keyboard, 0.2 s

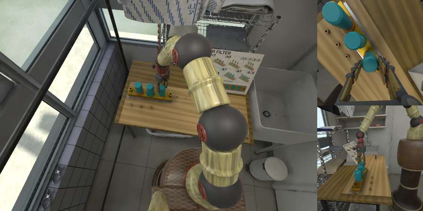R 25 923 597, -1 100 1, 66 0 75, 51. Base. Camera 1070, 0 90 44, 100 0 0

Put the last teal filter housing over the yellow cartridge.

> a1 e17 z10
